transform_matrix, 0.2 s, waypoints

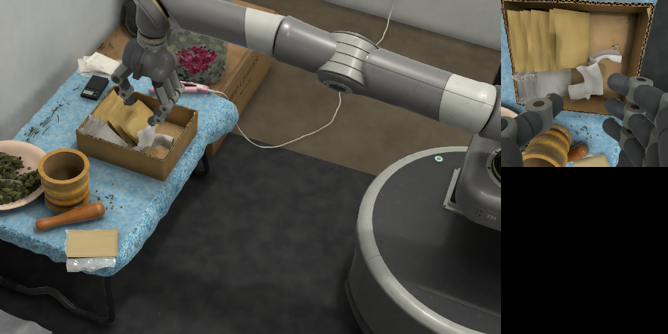R 120 -800 154, 0 -11 -99, -2 99 -11, 48, tips 0 -37 176, 30 34 178, 0 34 178, -30 35 178. Camera 1364 -131 1372, -67 -22 -71, -38 92 7
matrix: -1.000 -0.018 0.004 0.120 -0.018 0.993 -0.113 -0.800 -0.002 -0.113 -0.994 0.154; gripper: 0.048; thumb: 0.000 -0.037 0.176; index: 0.030 0.034 0.178; middle: 0.000 0.034 0.178; ring: -0.030 0.035 0.178

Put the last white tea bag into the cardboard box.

matrix: -1.000 -0.019 0.006 0.114 -0.020 0.995 -0.096 -0.793 -0.004 -0.096 -0.995 0.175
